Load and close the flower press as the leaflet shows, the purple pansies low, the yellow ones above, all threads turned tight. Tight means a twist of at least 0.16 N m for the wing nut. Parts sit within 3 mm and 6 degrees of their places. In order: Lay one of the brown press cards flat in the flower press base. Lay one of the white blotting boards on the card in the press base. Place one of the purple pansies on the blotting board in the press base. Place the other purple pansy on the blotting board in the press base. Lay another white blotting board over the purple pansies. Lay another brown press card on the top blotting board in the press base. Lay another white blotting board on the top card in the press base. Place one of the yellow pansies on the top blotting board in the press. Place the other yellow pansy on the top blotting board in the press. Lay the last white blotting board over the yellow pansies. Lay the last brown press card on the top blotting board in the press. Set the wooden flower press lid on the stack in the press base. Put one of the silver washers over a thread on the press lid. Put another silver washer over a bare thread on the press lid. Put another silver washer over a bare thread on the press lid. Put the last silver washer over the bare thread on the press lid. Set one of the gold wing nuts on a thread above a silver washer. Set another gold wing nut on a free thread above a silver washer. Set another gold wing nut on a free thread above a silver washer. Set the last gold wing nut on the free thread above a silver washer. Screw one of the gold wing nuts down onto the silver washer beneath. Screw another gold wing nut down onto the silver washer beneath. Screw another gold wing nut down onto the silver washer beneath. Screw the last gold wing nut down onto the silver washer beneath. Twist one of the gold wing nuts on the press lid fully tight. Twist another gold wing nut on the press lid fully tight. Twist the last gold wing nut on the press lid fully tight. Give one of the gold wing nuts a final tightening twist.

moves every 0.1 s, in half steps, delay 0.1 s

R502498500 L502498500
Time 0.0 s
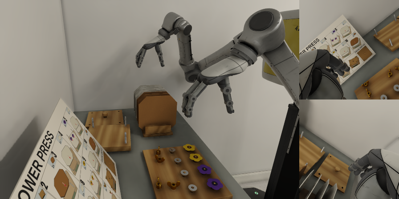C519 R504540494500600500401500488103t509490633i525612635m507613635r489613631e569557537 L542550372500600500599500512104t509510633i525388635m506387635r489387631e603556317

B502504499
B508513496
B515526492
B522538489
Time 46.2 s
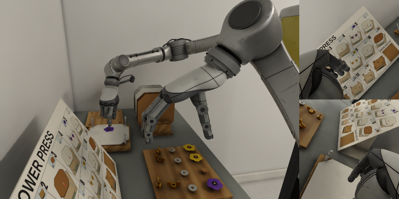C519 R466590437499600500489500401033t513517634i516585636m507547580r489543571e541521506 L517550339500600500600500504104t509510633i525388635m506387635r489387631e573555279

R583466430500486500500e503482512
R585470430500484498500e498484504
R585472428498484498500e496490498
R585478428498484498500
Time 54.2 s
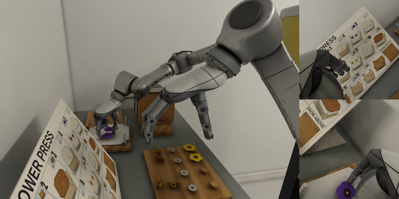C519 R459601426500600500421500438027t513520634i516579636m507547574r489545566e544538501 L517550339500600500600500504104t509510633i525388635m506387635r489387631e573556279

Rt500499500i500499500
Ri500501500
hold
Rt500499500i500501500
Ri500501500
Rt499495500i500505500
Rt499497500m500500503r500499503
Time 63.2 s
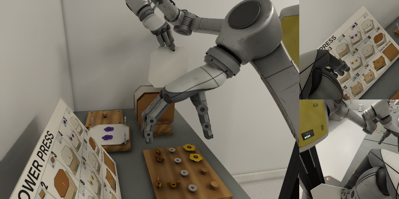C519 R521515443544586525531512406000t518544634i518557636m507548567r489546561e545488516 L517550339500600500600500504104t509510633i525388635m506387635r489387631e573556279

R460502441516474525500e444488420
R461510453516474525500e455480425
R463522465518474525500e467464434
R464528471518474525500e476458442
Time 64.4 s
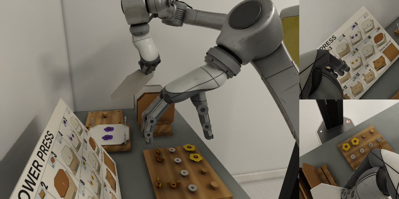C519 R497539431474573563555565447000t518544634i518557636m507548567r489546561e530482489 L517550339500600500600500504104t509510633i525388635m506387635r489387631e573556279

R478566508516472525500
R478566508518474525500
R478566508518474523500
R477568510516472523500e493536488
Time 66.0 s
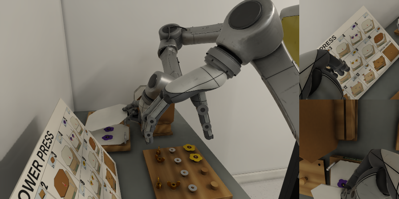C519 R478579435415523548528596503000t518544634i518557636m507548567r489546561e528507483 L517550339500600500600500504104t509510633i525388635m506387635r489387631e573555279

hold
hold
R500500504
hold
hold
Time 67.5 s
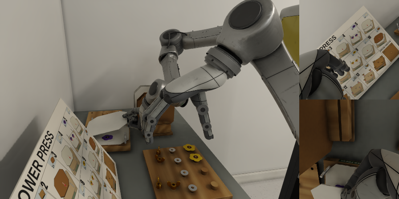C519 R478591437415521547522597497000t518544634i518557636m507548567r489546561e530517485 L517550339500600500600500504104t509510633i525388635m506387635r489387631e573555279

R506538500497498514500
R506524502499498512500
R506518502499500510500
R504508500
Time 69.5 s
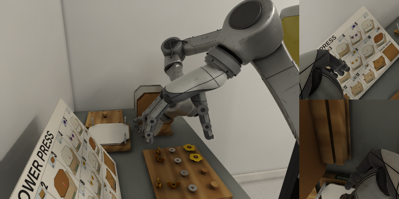C519 R490593438412514546513599495002t516537634i517565635m507546576r489544569e532520489 L517550339500600500600500504104t509510633i525388635m506387635r489387631e573555279

R506458502496508494500
R504464504491514487500m499500502
R504464504486520479500m499500502
R504460506484522475500
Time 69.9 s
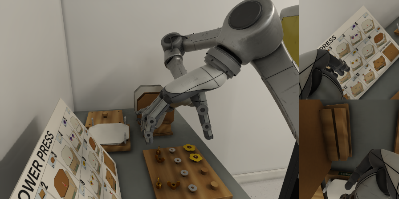C519 R492585439417521551519598490002t516537634i517565635m507547579r489543571e532514492 L517550339500600500600500504104t509510633i525388635m506387635r489387631e573555279

R504456504482524475500
R504456506482524475500
R502458506482524475500
R502458506482524473500
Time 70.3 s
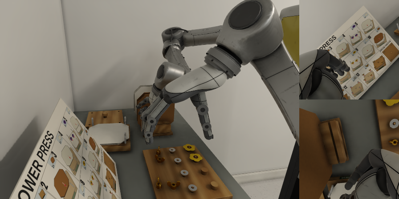C519 R493578440432543560533590473002t516537634i517565635m506547580r489543571e533507496 L517550339500600500600500504104t509510633i525388635m506387635r489387631e573555279

R502460506482524473500
R503460508482524475500
R503460508482524475500
R503460508482524475500
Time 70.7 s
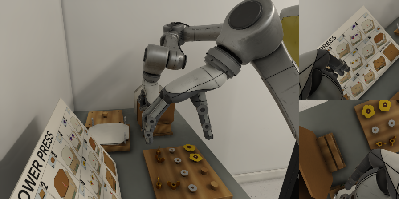C519 R494570441453562563543578455002t516537634i517565635m506547580r489543571e534501499 L517550339500600500600500504104t509510633i525388635m506387635r489387631e573555279

R503460508482524473500
R503460510484524473500
R503464512484522475500
R507468512482522475500
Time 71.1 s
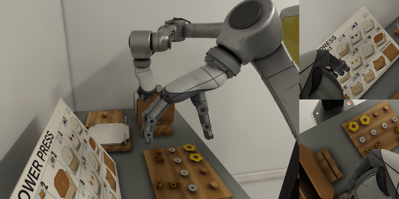C519 R496563443477576560547563438002t516537634i517565635m506547580r489543571e535497502 L517550339500600500600500504104t509510633i525388635m506387635r489387631e573555279

R509470513482524475500
R509474517482524473500e507490512
R511478519484524473500e509494513
R514482521484524475500
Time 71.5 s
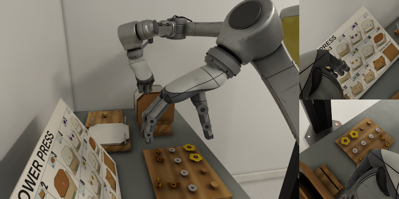C519 R498557445502586551546545423002t516537634i517565635m506547580r489543571e537495505 L517550339500600500600500504104t509510633i525388635m506387635r489387631e573555279

R518486523482524475500
R520490527482524475500
R520494529484524473500
R522498529484522473500
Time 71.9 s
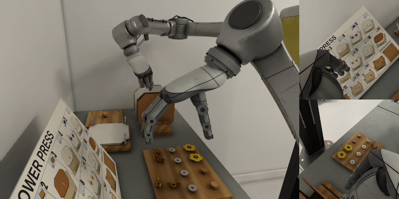C519 R503555450525589537538526411002t516537634i517565635m506547580r489543571e541497511 L517550339500600500600500504104t509510633i525388635m506387635r489387631e573555279

R524500528482522473500
R524500530482522475500
R522500529484522477500
R520502525486520479500
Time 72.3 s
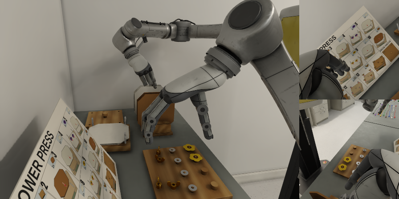C519 R508555455547586520526508404002t516537634i517565635m506547580r489543571e546501518 L517550339500600500600500504104t509510633i525388635m506387635r489387631e573555279

R515506517491514485500
R511508509495508490500
hold
hold
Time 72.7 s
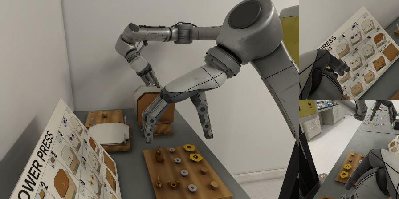C519 R511556458556582510518500402002t516537634i517565635m506547580r489543571e549503520 L517550339500600500600500504104t509510633i525388635m506387635r489387631e573555279

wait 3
R502498498
R504498498498500500500
hold
hold
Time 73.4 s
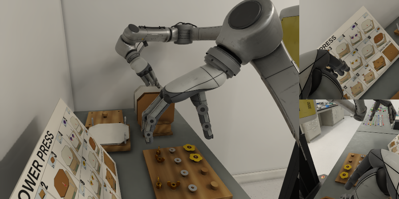C519 R511556458556582510518500402002t516537634i517565635m506547580r489543571e549503520 L517550339500600500600500504104t509510633i525388635m506387635r489387631e573555279

hold
R500512500
R498528500
R498542500502500500500e493520488
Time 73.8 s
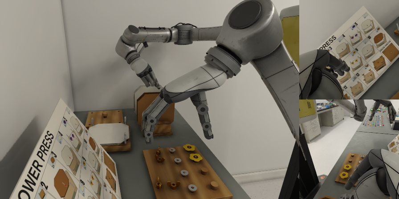C519 R510559458556582510518500402002t516537634i517565635m506547580r489543571e548505520 L517550339500600500600500504104t509510633i525388635m506387635r489387631e573555279

R500546500e493522488
R502540500e495520490
R502530502e495516492
R502514500
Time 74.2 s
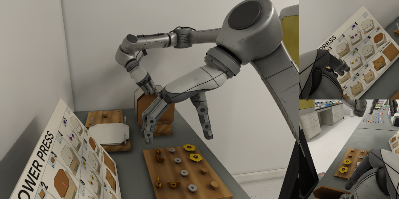C519 R510568458557582511518500402002t516537634i517565635m506547580r489543571e548508519 L517550339500600500600500504104t509510633i525388635m506387635r489387631e574555279

hold
R504498498
hold
Rt500502500i500498500
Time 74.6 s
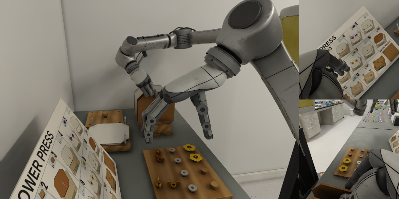C519 R510568458557582511518500402002t516537634i517565635m506547580r489543571e548509519 L517550339500600500600500504104t509510633i525388635m506387635r489387631e573555279

Rt501505500i501495500
hold
Rt501505500i501495500
Rt500504500i500495500
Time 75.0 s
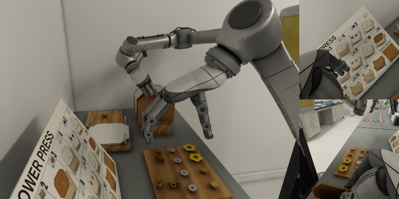C519 R510568458557582511518500402000t517542635i518560636m506547580r489543571e548509519 L517550339500600500600500504104t509510633i525388635m506387635r489387631e573555279

Rt500501500i500497500
Rt500507497i501492497m500500499r500500499
Rt502515494i503486494m501500497r500500497
R502496500t502521491i503482491m501500496
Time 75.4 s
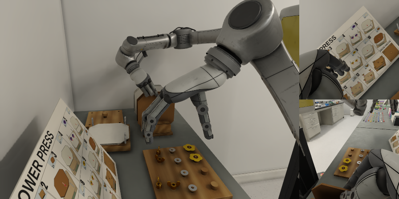C519 R510568458557582511518500402000t517542634i518558636m507547579r489543570e548509519 L517550339500600500600500504104t509510633i525388635m506387635r489387631e573555279

R502482500t502519492r500500497
R502462500t502519493i504481492m500500497r500500497
R502436500t502519493m500500497r500500497
R502416500t502519493m500500497r500500497
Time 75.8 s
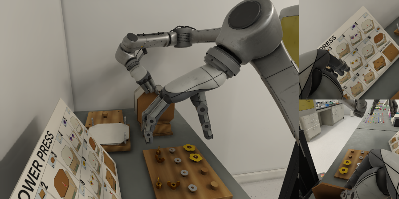C519 R510561458556582510518500402000t517543634i518558635m507547574r489544566e548505520 L517550339500600500600500504104t509510633i525388635m506387635r489387631e573555279

R502398500t502519493m500500497r500501497e498450502
R502390498t502519493m500500497r500501497e498446498
R504384494500498500500t502519492m500500497e500448496
R505386488502496502500t502519492m500500497r500501498e493446488
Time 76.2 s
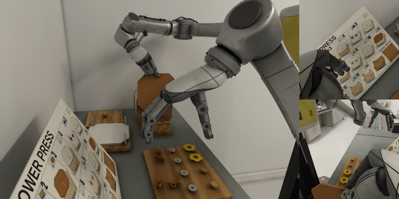C519 R510539458556582511518501402000t517544634i518558635m507547571r489545562e549494521 L517550339500600500600500504104t509510633i525388635m506387635r489387631e573555279

R510398465507490510500t501519492m500501498
R514414441511482515500t501518492m500501498r500501499
R517442423515478519500t501518492m500501499r499501499
R518470415518474521500t501519493
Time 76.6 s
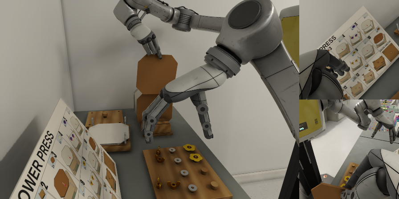C519 R512521448545586523529510405000t517543634i518558635m507548568r489546560e545484514 L517550339500600500600500504104t509510633i525388635m506387635r489387631e573555279

R516488415518474523500t501519493
R510494419518474523500t501519493e459474429
R499496426516474525500t501519492
R487496431516474525500t501519492
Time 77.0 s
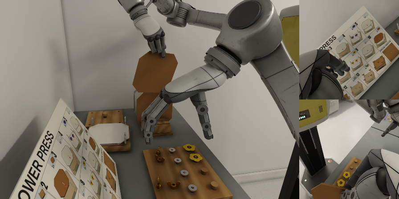C519 R512520431524588542543529414000t517544634i518558635m507548568r488546560e536478500 L517550339500600500600500504104t509510633i525388635m506387635r489387631e573555279

R472502442516474523500t501519492
R461508453518474523500t501519492
R456522471518474525500t501519493e481478435
R459538487516472525500t501519493e489480453
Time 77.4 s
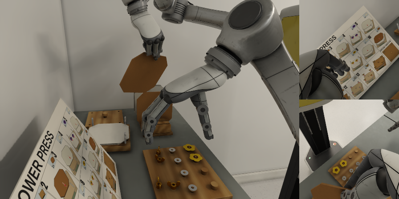C519 R503522421501583555552547428000t517544634i518558635m507548568r488546560e530475485 L517550339500600500600500504104t509510633i525388635m506387635r489387631e573555279

R466550502516472525500t501519492e490504471
R471560510516472525500t501519492e491520483
R473568516516472525500t501519492
R475572520518474525500t501519492
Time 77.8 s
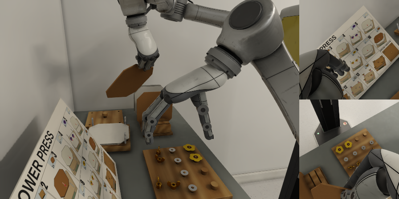C519 R495534422475574562555564446000t517544634i518558635m507548568r488546560e529477480 L517550339500600500600500504104t509510633i525388635m506387635r489387631e573555279

R480574524518474525500t501519492
R480576524516472525500t501518492
R482576525516472525500t501518492
R480576527518472525500t501519493
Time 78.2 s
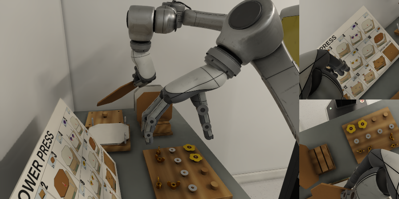C519 R489549427451559564551579466000t517543634i518558635m507548568r488546560e527485481 L517550339500600500600500504104t509510633i525388635m506387635r489387631e573555279

R480578527518472525500t501519493
R480580527518472523500t501519493
R480578527516472523500t501519492
R478578530516474525500t501519492e500546504
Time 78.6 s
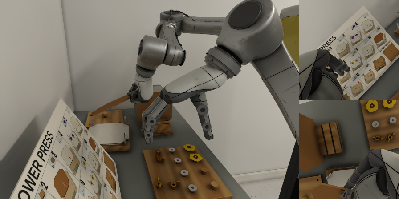C519 R483564431430541559541590486000t517543634i518558635m507548568r488546560e527494482 L517550339500600500600500504104t509510633i525388635m506387635r489387631e573555279

R482574527516476523500t501519492
R484566523513478519500t501519493
R489550519509482513500t501519493
R493532515507488510500t501519492
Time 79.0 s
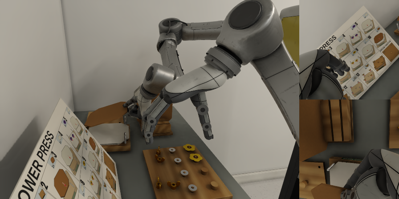C519 R478577435417525550529596501000t517543634i518558635m507548568r488546560e527502482 L517550339500600500600500504104t509510633i525388635m506387635r489387631e573555279

R499518510t501519492
Rt501519492
Rt501519492
Rt501519492
Rt501519492
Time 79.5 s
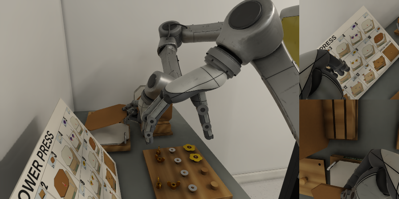C519 R478579436416523549527596503000t517544634i518558635m507548568r488546560e527504482 L517550339500600500600500504104t509510633i525388635m506387635r489387631e573555279

Rt501519492
R500498504t501519493
Rt500519493
Rt500519492
Rt500519492
R502498502t500519492
Rt500519492
R502506502498500502500t500519492
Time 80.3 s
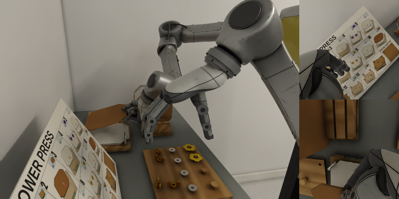C519 R477579436416523549528596503000t517544634i518558635m507548568r488546560e527504483 L517550339500600500600500504104t509510633i525388635m506387635r489387631e573555279

R506518502494500504500t500519493
R506538502492500505500t500518493
R504560502494500506500t500519492
R502566502497498510500t500519492
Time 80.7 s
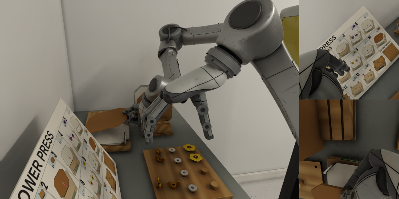C519 R478587437415522548524597499000t517543634i518558635m507548568r488546560e528510483 L517550339500600500600500504104t509510633i525388635m506387635r489387631e573555279

R506558502497498514500t500519492
R508544501497500516500t500518493
R508532501499500514500t500518493
R504518500499498508500t500519493
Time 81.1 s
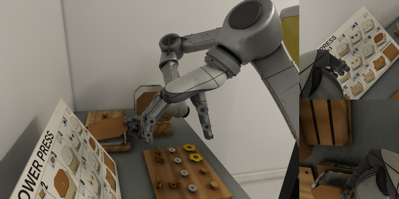C519 R478597437413514548514599498000t517543634i518558635m507548568r488546560e529519482 L517550339500600500600500504104t509510633i525388635m506387635r489387631e573555279

R502508502t500519493
Rt500519492
Rt500519492
Rt500519492
